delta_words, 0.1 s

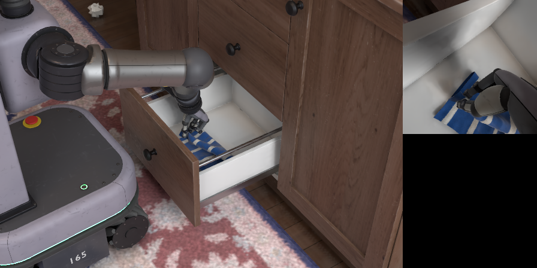R -61 1274 1436, -38 91 -16, 75 40 53, 0, tips 13 31 105, 16 43 106, 6 38 54, -9 36 47. Camera 1402, -1 66 75, 100 2 0

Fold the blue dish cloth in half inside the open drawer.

R open 16t500486500i497521501m500498507r500498506
